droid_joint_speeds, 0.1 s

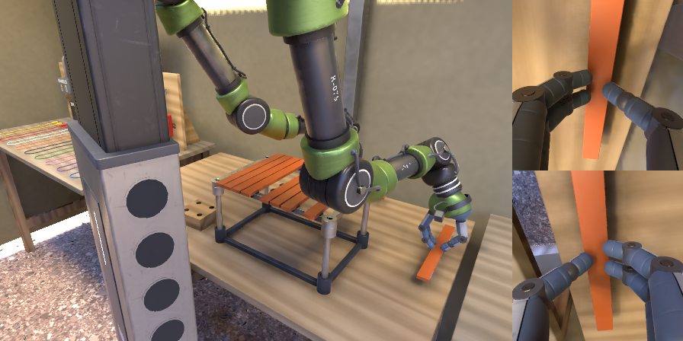R joints -2 11 79 -38 -82 -100, 547 -269 49, 0 3 -100, -26 96 3, 10, tips 0 -13 144, 12 14 146, -12 14 146. L joints -12 25 59 -22 -51 -142, 658 124 47, -2 -1 -100, 96 29 -2, 10, tips 0 13 144, 12 -14 146, -12 -14 146. Torso joints 686. Base. Camera -251 -594 557, 53 76 -38, 81 -58 -1

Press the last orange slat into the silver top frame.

[-0.07, 0.04, 0.16, -0.07, -0.40, 0.31, 1.00, 0.000, 0.000, 0.000, 0.000, 0.000, 0.000, 0.000, 0.000, 0.000, -0.27, -0.05, 0.23, -0.72, -0.84, 1.80, 1.00, 0.000, 0.000, 0.000, 0.000, 0.012, -0.012, 0.000, 0.012, -0.012, 0.000, 0.000, 0.000, 0.00]
